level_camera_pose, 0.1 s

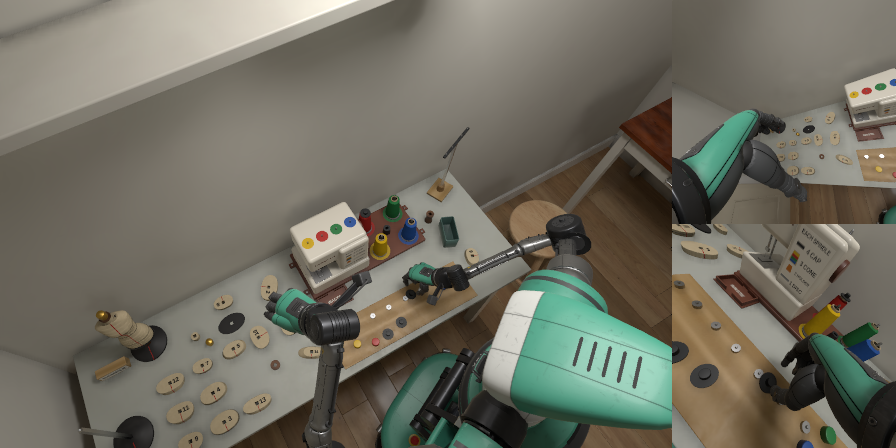R 212 1445 535, -11 99 -9, -75 -2 66, 20, tips 15 23 124, 15 72 125, 7 44 74, -10 40 66, -21 39 59. L -100 890 270, 0 100 0, 79 0 -61, 96, tips 15 12 123, 21 -106 124, 4 -106 125, -13 -107 122, -28 -104 102. Base. Camera 1507, -3 88 48, 100 4 0
R553861384489599491425498566020t500500500i500500500m500500500r500500500l500500500 L475722317500600500579500439096t500500500i500500500m500500500r500500500l500500500 B500500500

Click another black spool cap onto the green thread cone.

R553868384484598486426498567020m500500499l501500499
